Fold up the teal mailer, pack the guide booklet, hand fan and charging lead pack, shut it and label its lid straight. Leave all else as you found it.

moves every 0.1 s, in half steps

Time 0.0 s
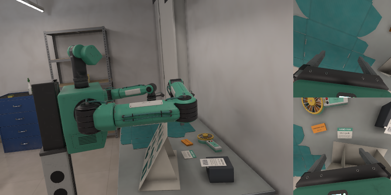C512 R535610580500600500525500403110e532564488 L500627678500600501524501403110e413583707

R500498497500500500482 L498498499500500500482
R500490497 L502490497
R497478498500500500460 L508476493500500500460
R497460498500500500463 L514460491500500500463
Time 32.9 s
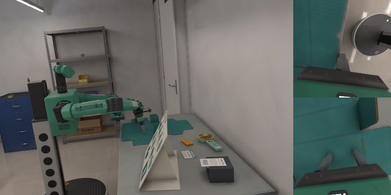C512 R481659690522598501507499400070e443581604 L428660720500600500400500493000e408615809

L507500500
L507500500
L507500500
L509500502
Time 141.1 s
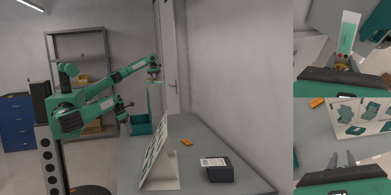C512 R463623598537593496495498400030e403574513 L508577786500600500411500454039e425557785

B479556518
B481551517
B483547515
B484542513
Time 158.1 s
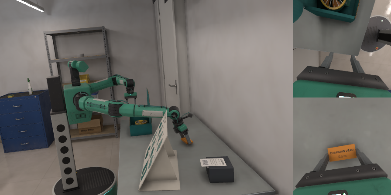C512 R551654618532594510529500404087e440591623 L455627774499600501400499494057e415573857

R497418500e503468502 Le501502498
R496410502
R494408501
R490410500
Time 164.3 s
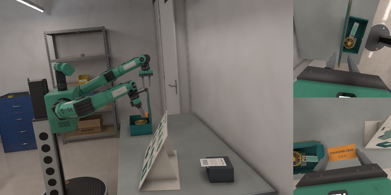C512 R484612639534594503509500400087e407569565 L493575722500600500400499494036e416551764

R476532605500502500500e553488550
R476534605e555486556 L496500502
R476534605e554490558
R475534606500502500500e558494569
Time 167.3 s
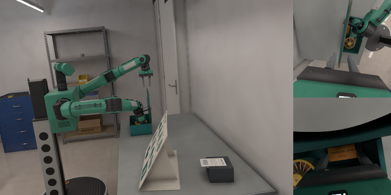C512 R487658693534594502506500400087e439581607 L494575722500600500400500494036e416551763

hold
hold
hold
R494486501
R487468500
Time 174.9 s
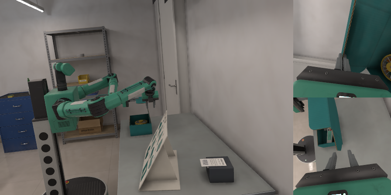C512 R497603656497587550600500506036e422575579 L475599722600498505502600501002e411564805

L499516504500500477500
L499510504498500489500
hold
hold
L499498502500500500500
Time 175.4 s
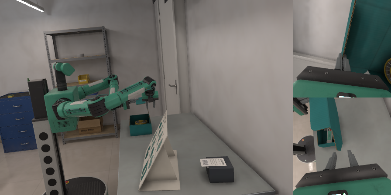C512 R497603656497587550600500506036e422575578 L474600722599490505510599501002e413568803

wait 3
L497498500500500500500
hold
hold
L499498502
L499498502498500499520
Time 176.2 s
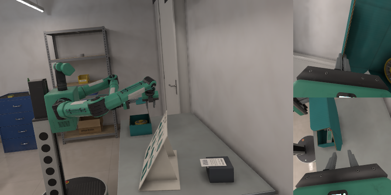C512 R497603656497587550600500506036e422575578 L474600722599490505510600502002e413567803

hold
hold
L497500500500500500500
hold
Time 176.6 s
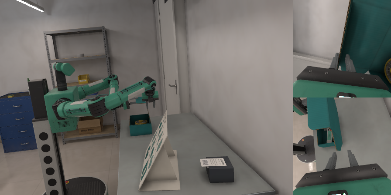C512 R497603656497587550600500506036e422575578 L474600722599490505510599501022e413567803

L490500503499500504500
L478500506498500506500
L460498513497500510500
L444494521496500515503
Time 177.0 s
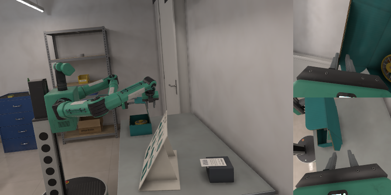C512 R497603655497587550600500506036e422575578 L470601723600495505505600500022e412567805

L454490538495504524500e466480555
L478490559490508537506e440472593
L496490575486512545500e418474613
L502490577485514546500e407478610
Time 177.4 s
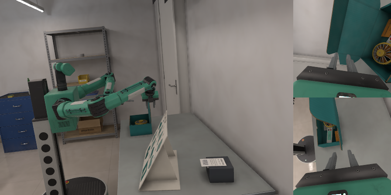C512 R497603656497587550600500506036e422575578 L465599733598519499481598494028e401562822

L504490575486514549500
L502490574486512549505
L503488572484512548500
L504488571484514548500
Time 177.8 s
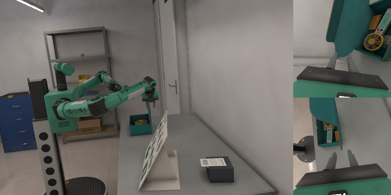C512 R497603656497587550600500506036e422575578 L466598747587548489451586488033e381558840

L510490563484514548500
L518492553484512548500
L527494540484512548500e504500498
L537498530486514549503e530504483
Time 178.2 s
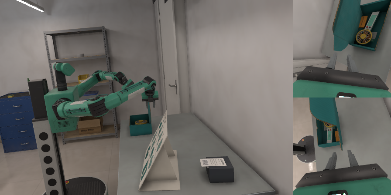C512 R497603656497587550600500506036e422575578 L470595761561574473421559484033e374557845

L546500519484514548500e552508467
L550500513484514548500
L553498510484514548500
L553498510484514548500
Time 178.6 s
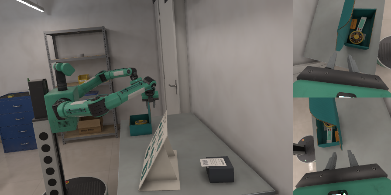C512 R497603656497587550600500506036e422575578 L481596765529586458404526488036e387560836

L549508502486512542500
L543524490490508533500
L529532482494504521500
L514532481497502508500
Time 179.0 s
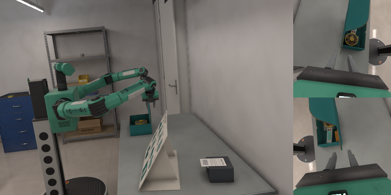C512 R497603656497587550600500506036e422575578 L490599764505587451400502494036e401565822

L504520488e514508485
L498508496
hold
hold
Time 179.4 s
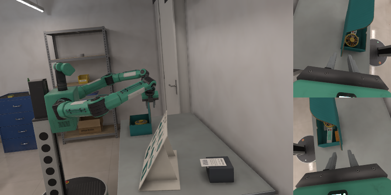C512 R497603656497587550600500506036e422575578 L491603761503586450400500494036e402566821

hold
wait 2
L499498502
hold
L499498502
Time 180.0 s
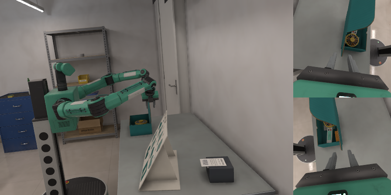C512 R497603656497587550600500506036e422575578 L491603762503586450400500494036e403566821

hold
hold
R496506512 L497506498
R494514521500502500500 L499514494
R494522525 L500522490
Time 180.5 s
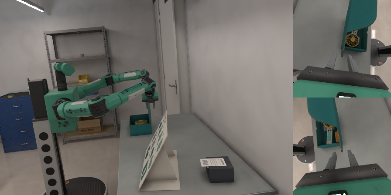C512 R496605658498587550600500505036e422575579 L492605761503586450400500494036e403567821

R494524521 L500526487
R496526519 L498526486
R495524516 L498524486
R497516510 L497516490
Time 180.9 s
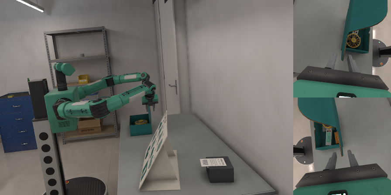C512 R496611662498587550600500505036e423578579 L492611758503586450400500494036e404570821

hold
hold
R497496500500500500463 L497496500500500500464
hold
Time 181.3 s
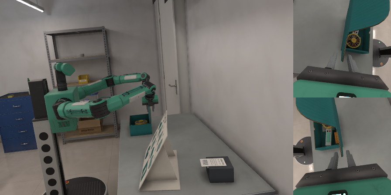C512 R496611662498587550600500505016e423578580 L492611758503586450400500494024e404570820

L497498500
hold
hold
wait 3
R499498502 L499498502500500500500
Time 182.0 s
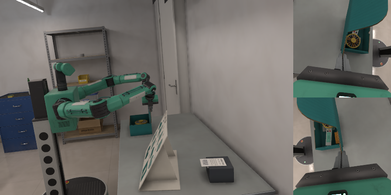C512 R496611662497587550600500505002e423578580 L492611758503586450400500495002e404570820

hold
hold
R498498503
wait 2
R493498502501510498500 L492498501500490500500
R486498502500520497500 L486498499500480497500e480488523
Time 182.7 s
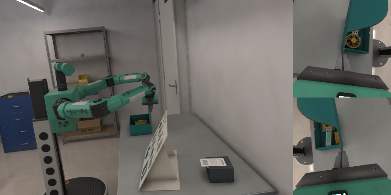C512 R496611662498587550600500503002e423578579 L492611758504586450400500492002e404570821

R478498503501532496500 L477500498500468497500
R474500505501540496500e470492467 L472500497500460497500
R472500507502544497500e470488470 L472500494500456497500
R471500508502546497500 L470500493500456497500
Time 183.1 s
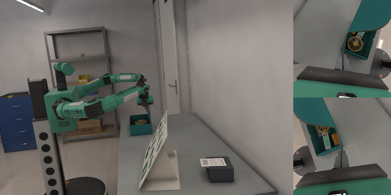C512 R491612663515586548597497476002e416576572 L487611757521586453406503465002e395565830

R473500510502546497500 L473502490498456499500
R474500511502546497500 L474502488498456499500
R475500514502546497500 L475502486498454499500e482460501
R476502515504544498500 L475502486498456499500e485452494
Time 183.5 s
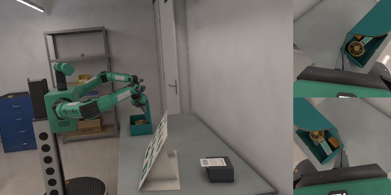C512 R486612665533585542583495445002e412575568 L482611754538584462423505436002e389558833

R478502516504544498500 L476504485498456499500e491452486
R480502517504546498500 L479504482498456499500e497454478
R481502518504546498500 L482504481497456500500e503456470
R484502518504544498500 L483506480496456499500e506456465
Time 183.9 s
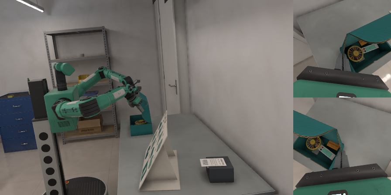C512 R481612668547583531560495421002e412572569 L478612751551582474448505415002e387547830

R486502519504544498500 L483506480496456499500
R487502520504546498500 L486506479496456499500
R486502522504546498500 L488506479496456499500
R489504522506546499500 L490506477496456499500
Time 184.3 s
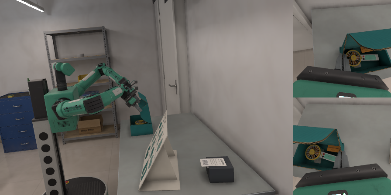C512 R479613672556581518536496407002e418569575 L476612747559580488475504403002e389539821

R492504521507546498500e537482550 L491506476496454499500e528478443
R492504521507544498500 L492508477494456498500e526480442
R488510516506534489500 L488514483494468491500
R482518507505522484500 L480522490496482485500
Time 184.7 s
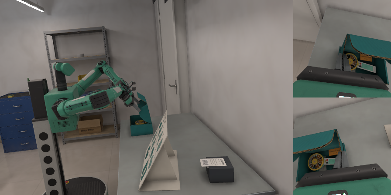C512 R476614677564577502503500400002e425566585 L474613742565576506509500400002e393534810

R477524500504510475500 L475528496498492479500
R477526498502504474500 L474532498499496474500
R477528498502502474500 L474532501499498474500
R475528496502502474500e510522507 L476534502499500474500e522530497
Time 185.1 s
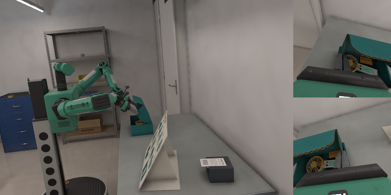C512 R472619677579561501500502400002e426570585 L469618740580560508511498401002e396537809

R477528498502502471500e513524510 L478536503499500474500
R477530498500500473500 L478536503499500474500
R481530496499498472500 L480536503501500476500e535566506
R482530497499498472500 L482536504501502476500e534586518
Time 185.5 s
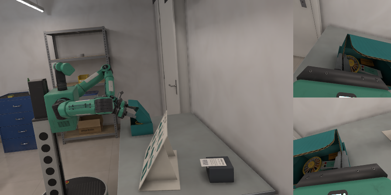C512 R467625677591541502501503400002e429577587 L465624740591540508509498400002e402545808

R487524498500500477500 L486530505500502480500e527578518
R491518498501500486500 L489524504500500487500e519556512
R494510498500500493500 L493514502499500494500e510536507
hold
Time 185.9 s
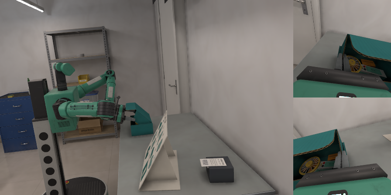C512 R466629676596528504503502400002e431582589 L463628740596527507507499400002e407557810

hold
hold
R497500500500502503518
hold
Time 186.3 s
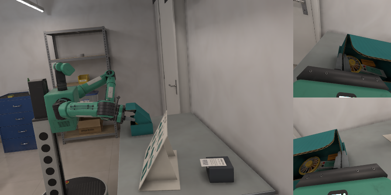C512 R466629676596528503503502400002e431582589 L463628740596527507507498400002e407557810

hold
R497498500 L498504503
R494496501
R473488500
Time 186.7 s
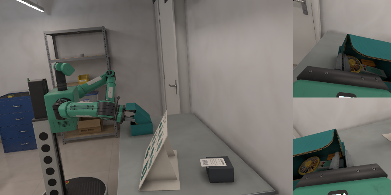C512 R465629676596529503502502400020e431582589 L463628741596527507507498400002e407557810

R454482495500502500500e504492505
R458484473500512500500
R478488449500522500500
R513486430500510500500
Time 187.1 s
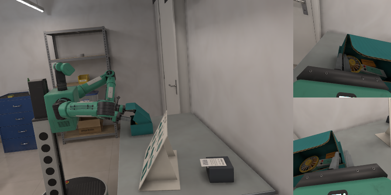C512 R458627671596529495495502400020e430582588 L463628741596527507507498400002e407557810

R540478420497492500507e406480382
R542464431488478503500e388466379
R528452456477470508510e393466402
R511442486469468512500e418464436
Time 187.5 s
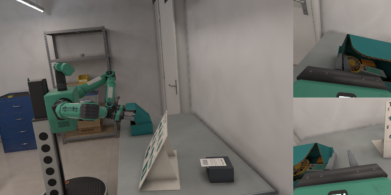C512 R466620657595532505507494400037e409576565 L463628740596527507508499400002e407558810

R498436503462470514511e447458468
R492436511458470513500e462452481
R492438511458470513509
R489442514458470513500
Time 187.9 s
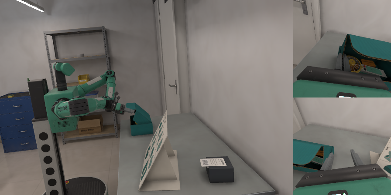C512 R465607658589544514531468410057e399567560 L463628741596527507507498400002e407558810

R489448524458470513508
R490456540458470513500
R492464557456470515506
R492474574456470515500e544414575
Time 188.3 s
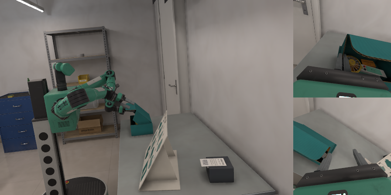C512 R464598665580558517553447433071e401555566 L463628740596527507508498400002e407558810

R491482586458470513507e549412592
R490488593458470513500e550418603
R490488593459472514506e546428609
R490488593459472514500e540436613
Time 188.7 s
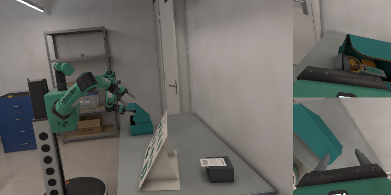C512 R462595683570571513570438465084e411537586 L463628741596527507507498400002e407558810

R490488593459470514506e536446615
R493494590460470513500e535458614
R493504582464474511500e531472608
R494520558477482508500e527490578
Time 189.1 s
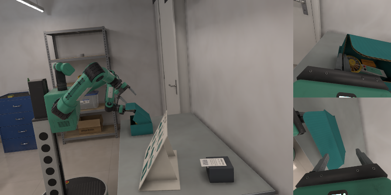C512 R461594702560580505580440498090e417527610 L463628741596527507507498400002e407558810

R496534532489492504500
R498540513497498500500
R497540508
R498524506
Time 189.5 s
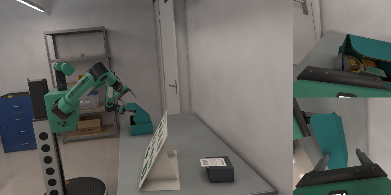C512 R461602707559581503581441504090e422529618 L463628741596527507507498400002e407557810

R498508503
hold
hold
hold
L497498500500500500500
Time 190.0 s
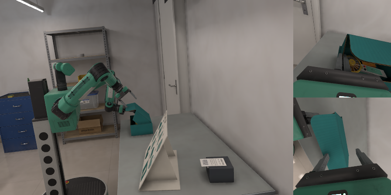C512 R461604707559581503581441504090e422529618 L463628741596527507507498400002e407558810

hold
L499498502
hold
L497498500500500500500
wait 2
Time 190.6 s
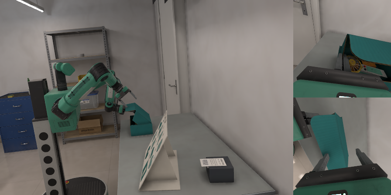C512 R461604707559581503581441504090e422529618 L463628740596527506507499400002e407557810

hold
L497498500498500499518
hold
hold
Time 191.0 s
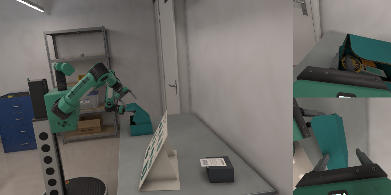C512 R461604707559581503581441504090e422529618 L462628740596526506507499400020e407558810

hold
hold
L483494502498498506500
L459488504e491488508
L454480528e475504544
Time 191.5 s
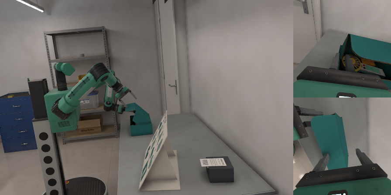C512 R461604707559581503581441504090e422529618 L459627741595529507508498400020e406556811

L466480565500500500497e448524593
R499500502 L490484593502504504500e414536631
L512484597508512509497e390544640
L534488578517524518500e388524616
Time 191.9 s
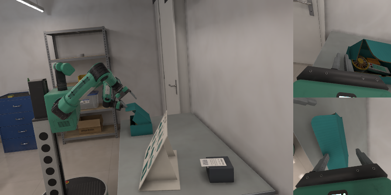C512 R461604707559581503581441504090e422529618 L456624757595532504504501400013e389563835

L552494551522532524496e414500571
L560494527525536526500e447476530
L560496520526538529500e468466509
L560496520526540529500e484460495
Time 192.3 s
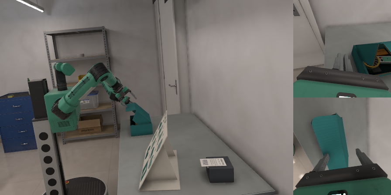C512 R461604708559581503581441504090e422529618 L468624766585551489478516404009e376560844

L559496522526540529497e500452480
L554498515525538526500e518446463
L550496507524534525500e530450453
L547498498524534525495e541474456
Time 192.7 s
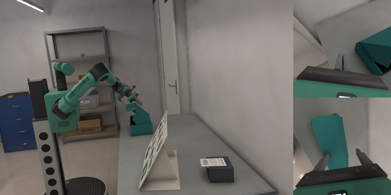C512 R461604708559581503581441504090e422529618 L480623770569569478449525418002e378549838

L547500480525536526500e558510459
L543506460526538529500e574530451
L537512438526540529500e584526431
L534512421527540528500
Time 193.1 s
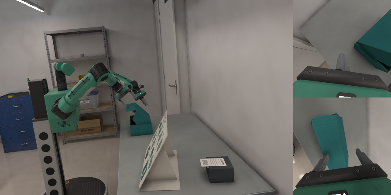C512 R461604708559581503581441504090e422529618 L490625763547585477424525439000e392552828

L534510411527538528500
L533512410527538528500
L534512408527538528500e585532364
L534512411527538528500e577538348
